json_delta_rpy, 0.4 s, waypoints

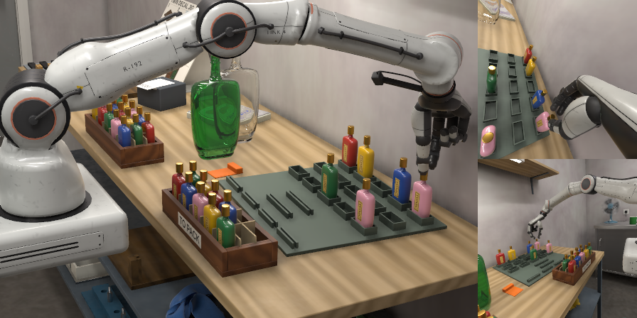R 855 -90 144, -1 0 -100, 75 66 -1, 19, tips 22 47 177, 34 87 178, 9 87 177, -14 58 94, -30 55 85. Base. Camera -211 -1328 742, 42 84 -35, 89 -45 0

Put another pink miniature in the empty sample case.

{"arm": {"position": {"x": 0.4, "y": -0.6, "z": -19.3}, "rotation": {"roll": 0.1, "pitch": -0.1, "yaw": 0.1}, "grip": 0.05, "thumb": {"thumb_x": 0.1, "thumb_y": 6.2, "thumb_z": 0.0}, "index": {"index_x": 0.0, "index_y": -5.9, "index_z": 0.0}, "middle": {"middle_x": 0.0, "middle_y": -5.9, "middle_z": 0.0}, "ring": {"ring_x": 0.0, "ring_y": 0.1, "ring_z": 0.2}, "little": {"little_x": 0.4, "little_y": 0.0, "little_z": 0.0}}, "base": {"forward": 0.8, "left": 0.7, "turn_left": 0.0}}
